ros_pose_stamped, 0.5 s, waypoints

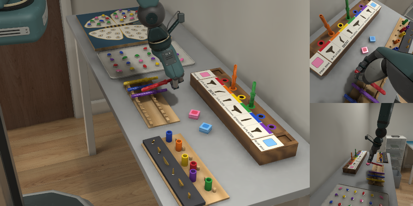R 507 -42 90, 18 56 -81, 21 -82 -53, 5, tips 15 37 124, 20 56 125, 3 57 125. Base. Camera 211 -1149 747, 17 82 -55, 98 -21 -1
pose: {position: {x: 0.5072, y: -0.0424, z: 0.0897}, orientation: {x: -0.948, y: -0.075, z: -0.116, w: 0.287}}
gripper: {position: 0.0046}
thumb: {thumb_x: 0.0149, thumb_y: 0.0369, thumb_z: 0.1240}
index: {index_x: 0.0204, index_y: 0.0561, index_z: 0.1253}
middle: {middle_x: 0.0034, middle_y: 0.0569, middle_z: 0.1251}
base: {forward: 0.0000, left: 0.0000, turn_left: 0.000}

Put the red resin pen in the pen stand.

pose: {position: {x: 0.5759, y: -0.0368, z: 0.1392}, orientation: {x: -0.876, y: -0.125, z: -0.403, w: 0.235}}
gripper: {position: 0.0000}
thumb: {thumb_x: 0.0171, thumb_y: 0.0521, thumb_z: 0.1184}
index: {index_x: 0.0200, index_y: 0.0460, index_z: 0.1213}
middle: {middle_x: 0.0039, middle_y: 0.0511, middle_z: 0.1225}
